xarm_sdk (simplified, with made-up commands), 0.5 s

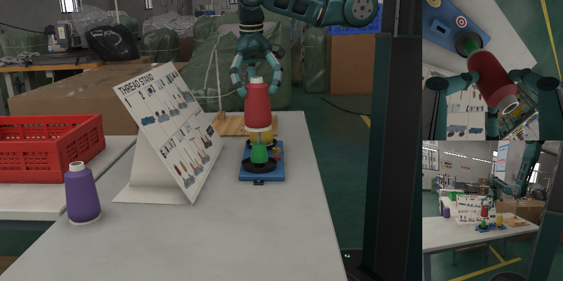R 390 -63 947, 23 46 -86, 38 77 52, 56, tips 0 -34 152, 33 19 152, -32 18 152. Base. Camera 941 764 1145, -43 -85 -30, -88 47 -6
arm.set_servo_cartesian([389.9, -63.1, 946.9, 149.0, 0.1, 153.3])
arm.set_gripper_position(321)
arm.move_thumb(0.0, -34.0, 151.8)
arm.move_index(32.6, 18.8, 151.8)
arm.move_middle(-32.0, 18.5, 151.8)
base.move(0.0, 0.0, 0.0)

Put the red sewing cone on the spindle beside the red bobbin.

arm.set_servo_cartesian([389.4, -63.1, 881.8, 148.8, 0.1, 153.3])
arm.set_gripper_position(232)
arm.move_thumb(0.0, -32.0, 151.4)
arm.move_index(18.6, 16.8, 148.8)
arm.move_middle(-19.0, 17.5, 148.8)
